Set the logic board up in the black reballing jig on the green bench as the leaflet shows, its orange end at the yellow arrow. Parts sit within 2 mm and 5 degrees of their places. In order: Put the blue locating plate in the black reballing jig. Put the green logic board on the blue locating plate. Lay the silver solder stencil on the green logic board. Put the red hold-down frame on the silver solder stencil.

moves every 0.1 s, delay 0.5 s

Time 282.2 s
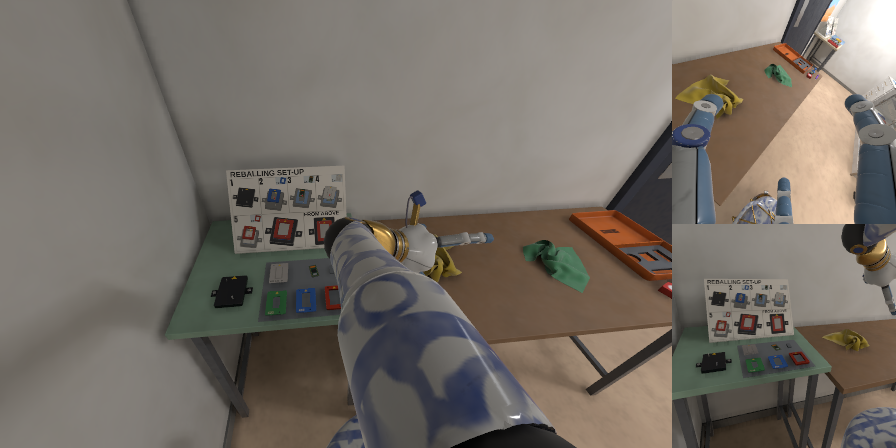C539 R555594348581545538540504409142t500418647i571541647m429541647e517537250

hold
B501504500
B502513500
B504525500
B505535500
B506540500
B506542500
B506538501
B505530501
B503520500
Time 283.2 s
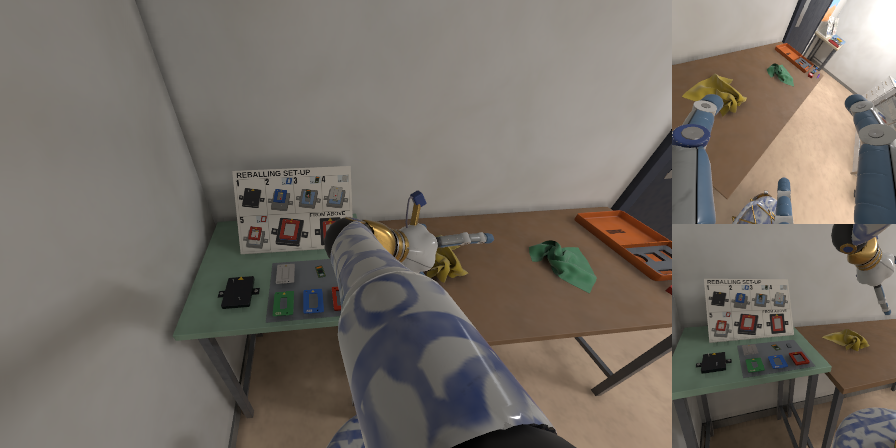C539 R555594348581545538541504409142t500418647i571541647m429541647e517537250

hold
hold
hold
hold
hold
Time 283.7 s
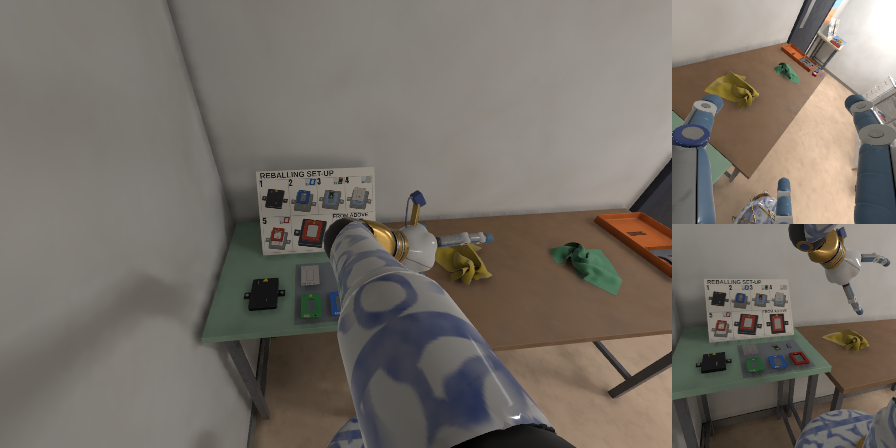C539 R555594348581545538540504409142t500418647i571541647m429541647e517537250

hold
hold
hold
R501500506499499502500t500504500i497498500m503498500
R502500514498497504500t500509500i492495500m508495500
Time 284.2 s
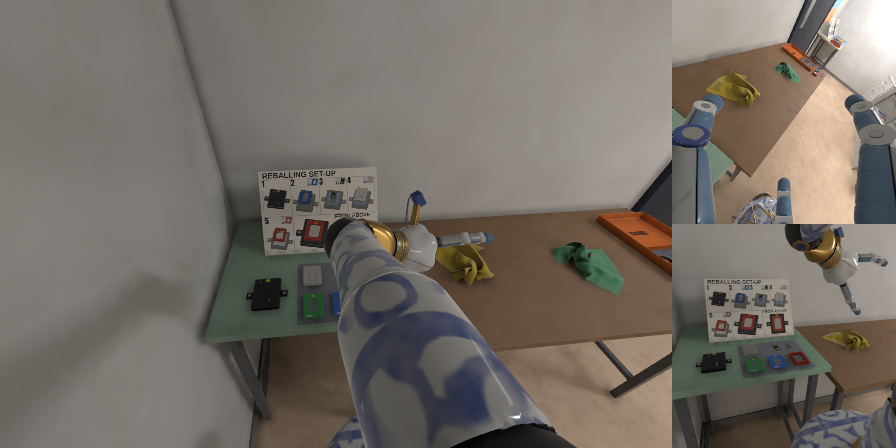C539 R555594348581545538541504409142t500418647i571541647m429541647e517537250

R500505522497494507500t500512500i490494500m510494500
R497511527495492510500t500510500i491495500m509495500
R492517530493491511500t500507500i491495500m509495500
R488522532493490512500t500505500i491495500m509495500
R484526530492489513500t500505500i491495500m509495500
R481529527492489513500t500506500i491495500m509495500
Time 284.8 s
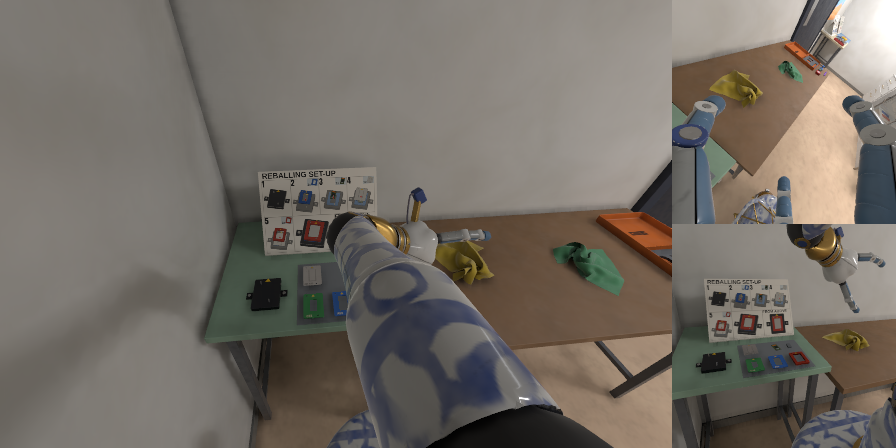C539 R555595353577550539543504410134t500425647i565537647m435537647e520536254

R478531524491489513500t500507500i491495500m509495500
R476533522491489512500t500508500i491495500m509495500
R474534518490489512500t500508500i496498500m504498500
R473535514490489511500t500508500i496498500m504498500
R471536510489489511500t500508500e524513535
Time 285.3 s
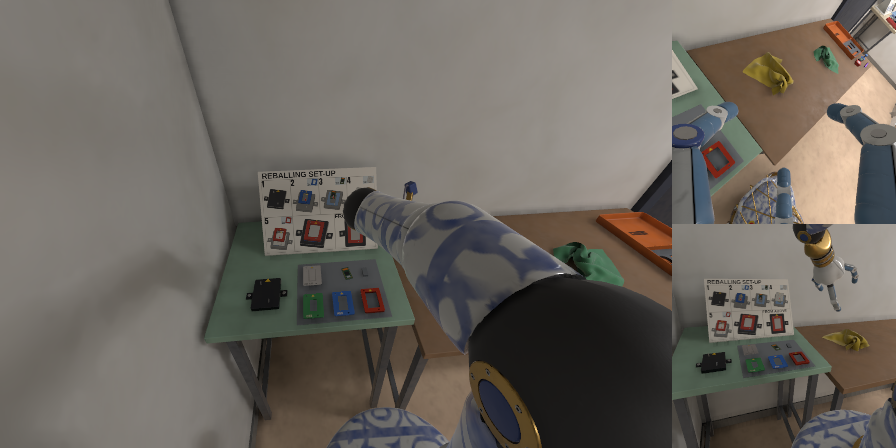C539 R548607369557570542557503418105t500437647i551529647m449529647e534535271

R470537506489489511500t500499500i495497499m505497499e523516535
R471537503489489510500t500509498i483490496m517490496
R471536499488489510500t500501500i499499500m501499500
R471536496487489509500t500503500i504502501m496502501
R472536494487490509500
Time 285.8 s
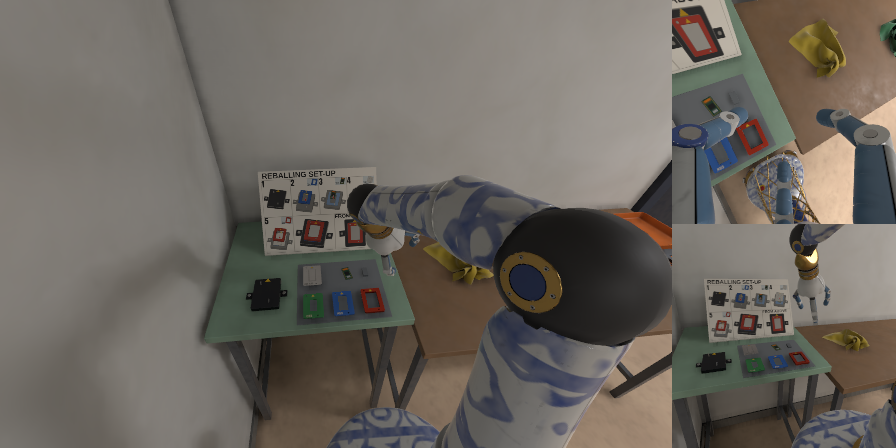C539 R534626379533587536572501431083t500449647i542524647m458524647e547540291

R474533491488490508500
R478529490489491506500
R483522490491493505500
R487517492493495504500
R492510494496497503500
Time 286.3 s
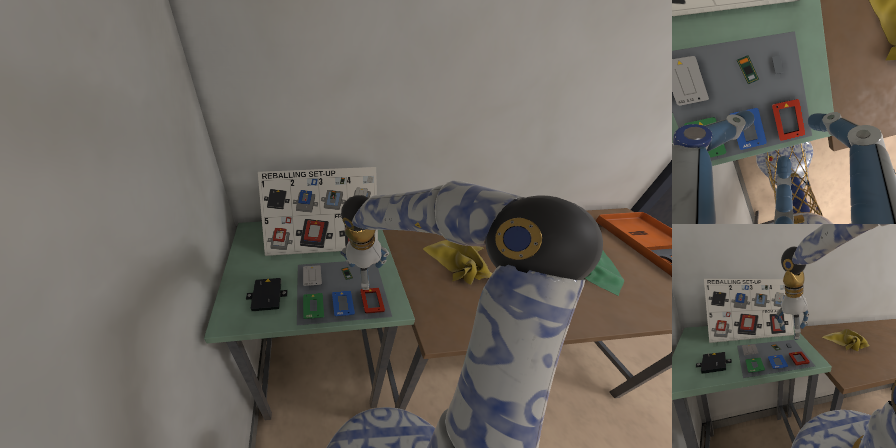C539 R517646378511598518584500446073t500453647i538522647m462522647e555551310

R496505497498498501500
hold
hold
hold
hold
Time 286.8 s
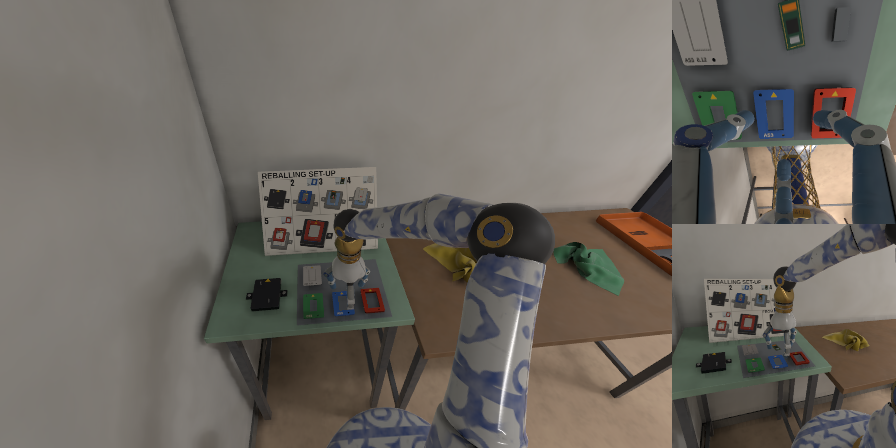C539 R507660373501600501591500458076t500454647i540523647m460523647e557560320

hold
R499502499
R498505499
R498510498
R498513498499501501500
R497515498
R498515499500500500500
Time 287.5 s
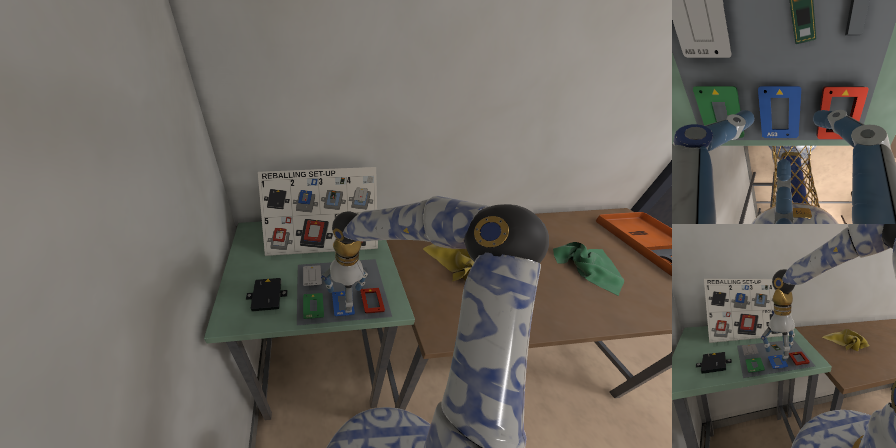C539 R506661372500600500591500459076t500454647i540523647m460523647e557561320

R499513499
R500509500
R500504500
hold
hold
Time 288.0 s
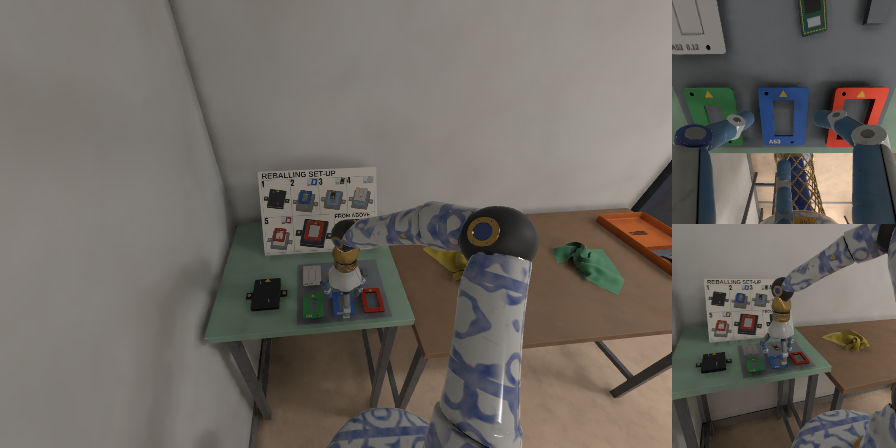C539 R505668371500600499591500458076t500454647i540523647m460523647e557564323

R500500500t500503500i497499500m503499500
Rt500508500i493496500m507496500
Rt500512500i489494500m511494500
Rt500512500i489494500m511494500
Rt500501499i498499499m502499499
Rt500505499i493495498m506497498
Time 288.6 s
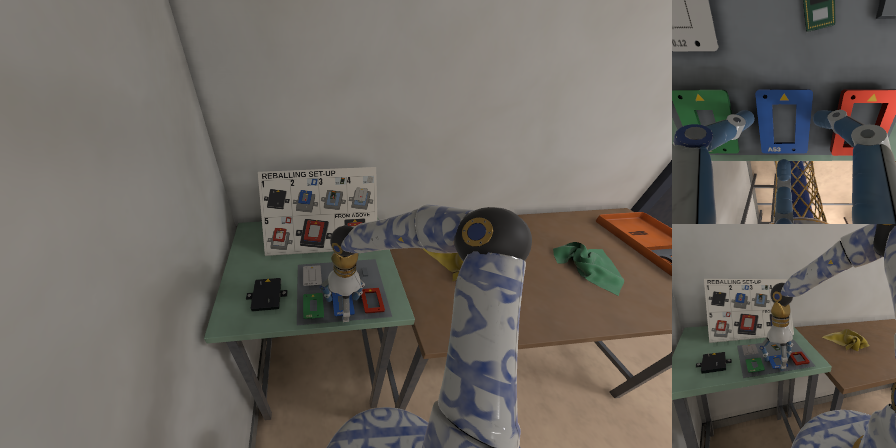C539 R505670371500600499591500459076t500454647i540523647m460523647e556565324

Rt500508498i490493497m509495497
hold
Ri490493497
hold
hold
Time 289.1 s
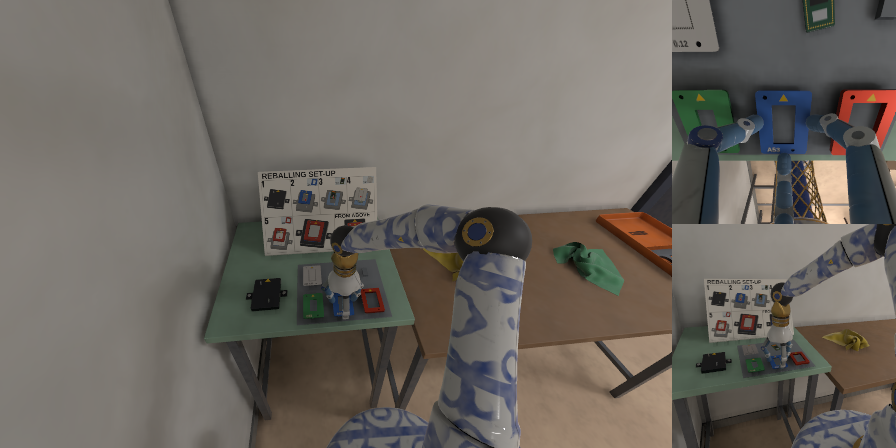C539 R505670371500600500591500459055t500464646i531519647m471517646e556565324

R500495500
R500489500
R498483500
R495480501
R485482503
R473486505
R461493507
R453498508
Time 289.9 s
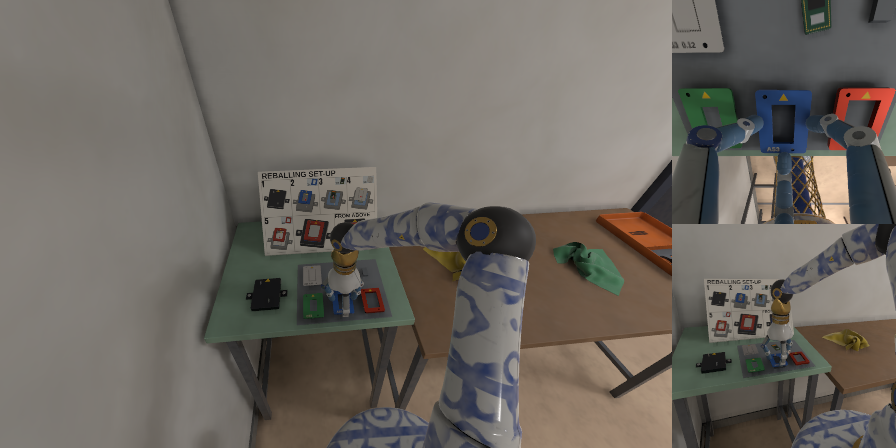C539 R504666371500600500591500459053t500465647i531519647m472517646e556563322

R448500509
R446500509
R447500509501499501500
R448500509
R450502508
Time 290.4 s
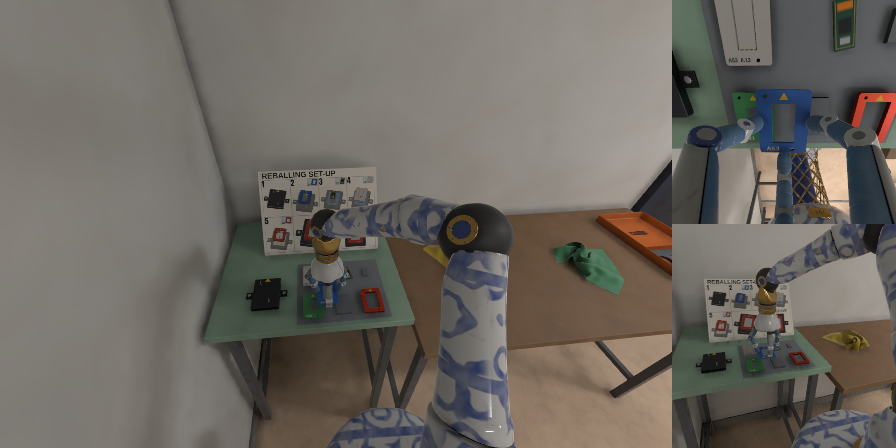C539 R488660374500600499591499459053t500465647i531519647m473516646e546565327

R454504508
R463506507
R472507505
R483505503501499500500
R491502502
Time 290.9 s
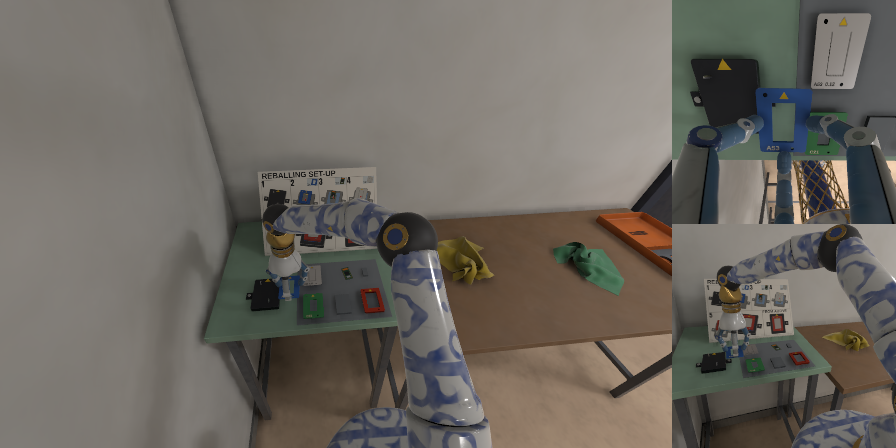C539 R459660378500600499591500460052t500465647i530520647m473516646e525576334

hold
hold
hold
hold
R500500500
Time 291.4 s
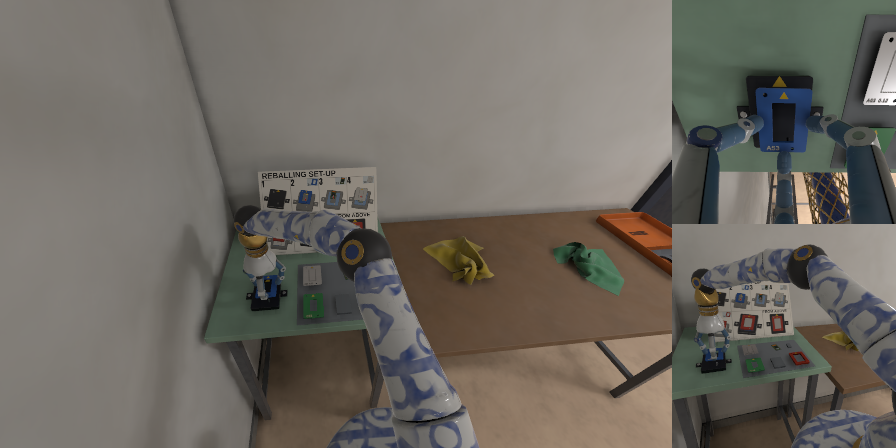C539 R446663380500600499592499460052t500465647i530520647m473516646e512585335

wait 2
R500501499
R500502498
R499504497
R499504497501499501500
R499505497
R500505499500500500500
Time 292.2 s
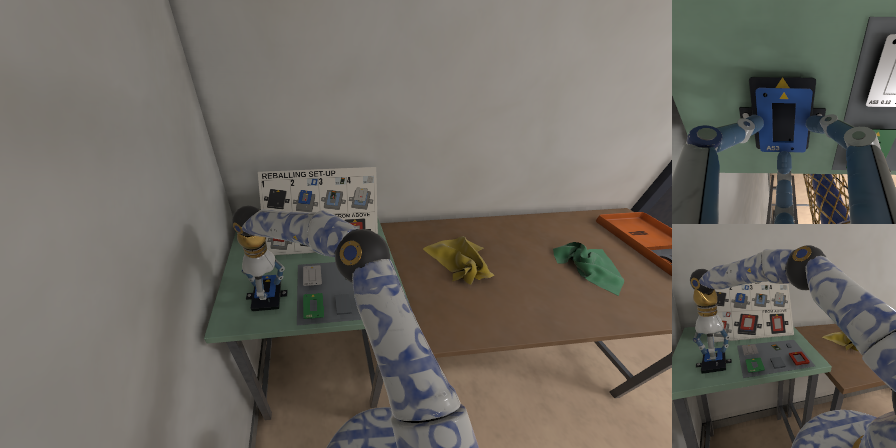C539 R445663380500600499592500460052t500465647i530520647m473516646e512585335

R500506500
R500505500
R500505499
R500505500
R500505500
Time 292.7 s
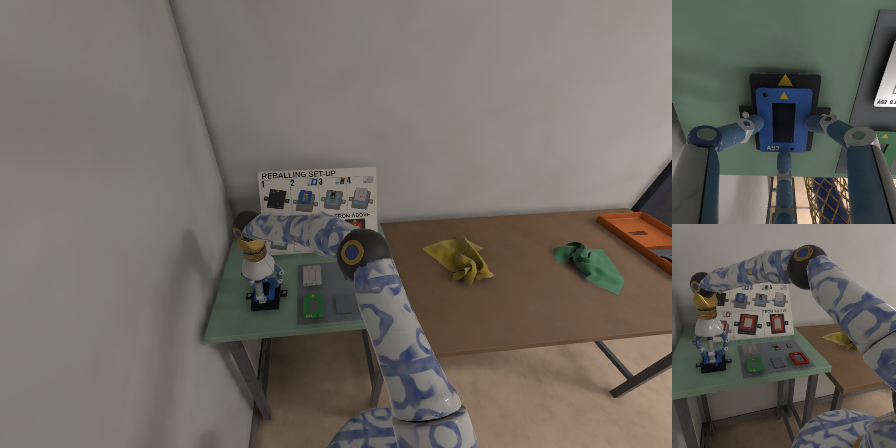C539 R445666379499600500592501461052t500465647i530520647m473516646e512585336

hold
hold
R500501500
hold
hold
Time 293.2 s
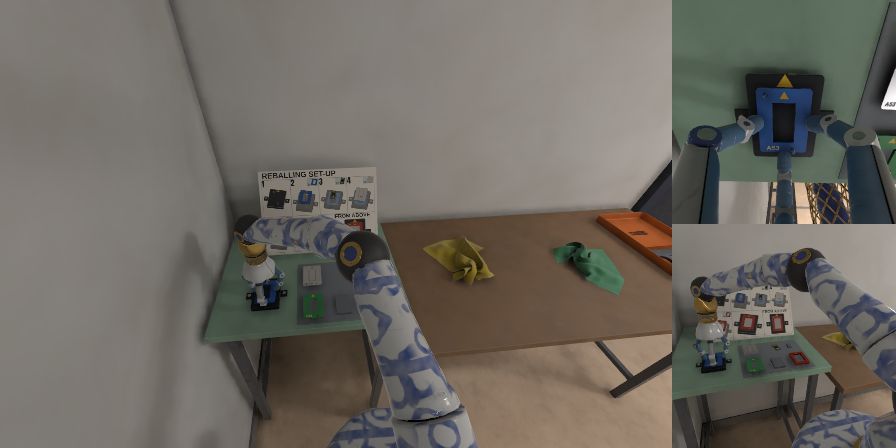C539 R445669379500600500592500461052t500465647i530520647m473516646e512586336

Rt500507498i491493497m505497498
Rt500503499i496495499m500499500
Rt500498500i501498500m495502501
Rt500496500i503500500m493504501
Rt500496500i504500500m493504501
Rt500496500i504500500
Ri503500500
Rt500499500
R500499500t500496500i504502500m494503500
R500497500t500490500i508505500m487507500
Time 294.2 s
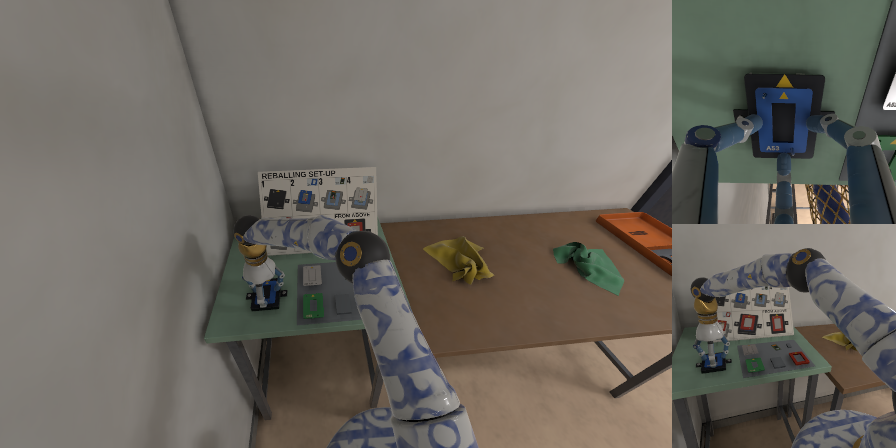C539 R445669379500600500592500461059t500462647i532520647m468519647e512586336

R500493500t500486500i512508500m484509500
R501489500t500483500i515509500m485509500
R501488500t500486500i513508500m489507500
R500490500
R500493500
hold
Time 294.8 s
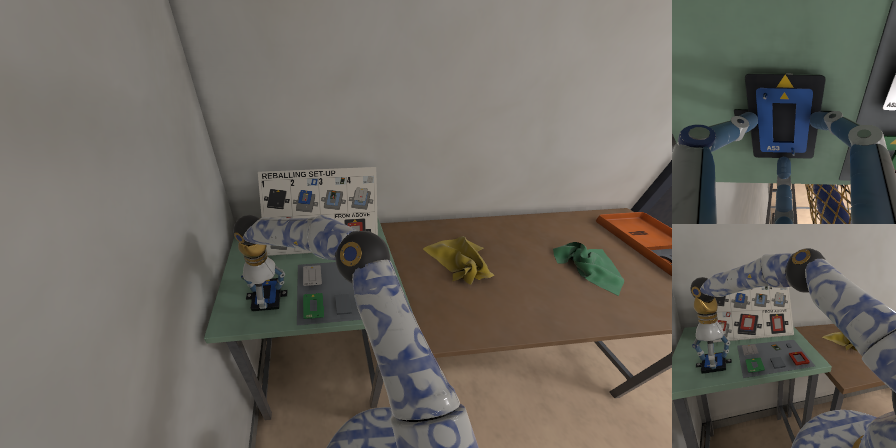C539 R445668379500600500592500461077t500454647i539522647m459523647e512586336

R500499500
hold
hold
Rt500499500i501500500m499500500
Rt500495501i505503501m495502501
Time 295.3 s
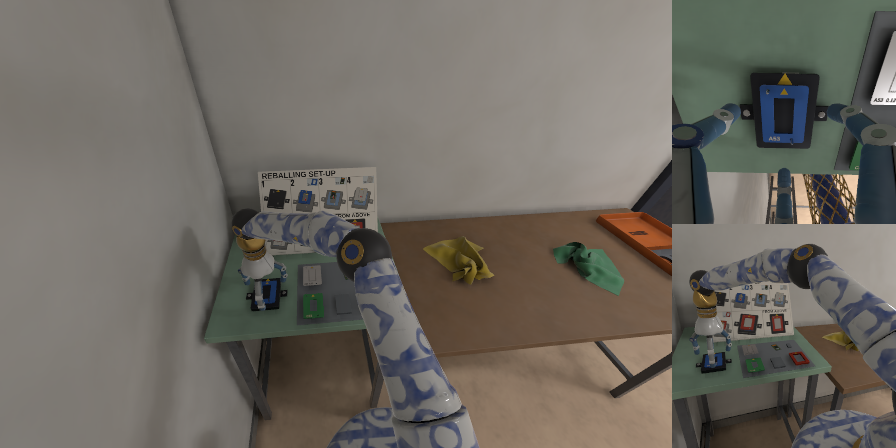C539 R445663379499600500592501461109t500437647i554531647m446532647e513584335

Rt500490502i511506501m490506501
Rt500486501i514508500m486508500
Rt500486499i511506499m489507499
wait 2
Rm499500500
hold
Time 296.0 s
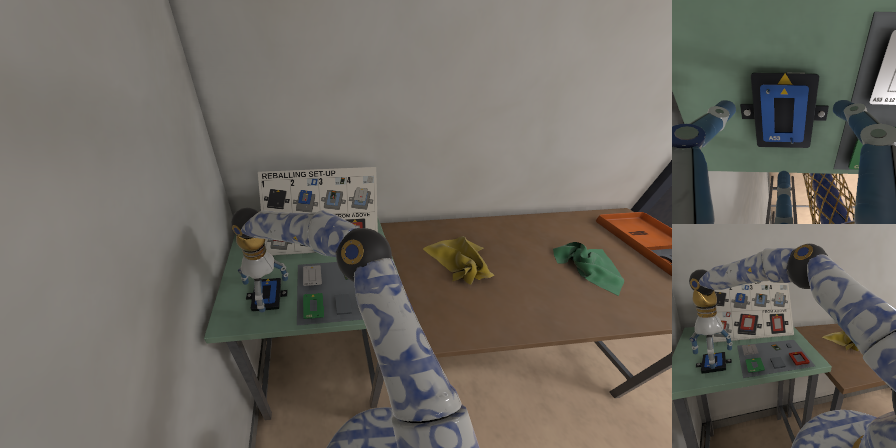C539 R445663379500600500592500461133t500427648i565537648m436537648e513584335

R502500501t500506500i496498500m504497500
R506500502t500512500i491495500m509495500
R512499504500499500500t500512500i490494500m510495500
R519499506500498500500t500509499i491495499m509495499
R525499508500498500500t500506500i491495500m509495500
